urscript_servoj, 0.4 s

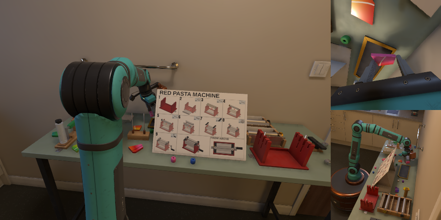R joints 19 3 102 -15 64 60, 670 -264 919, 11 -28 -95, 96 28 3, 57. Base. Camera -240 -58 1343, 87 -28 -41, -29 -96 3
servoj([0.3320, 0.0474, 1.7829, -0.2557, 1.1167, 1.0481])
rq_move(122)
set_base([0.000, 0.000, 0.0000])

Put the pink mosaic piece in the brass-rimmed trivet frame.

servoj([0.3098, 0.1031, 1.7860, -0.3882, 1.1709, 1.4418])
rq_move(131)
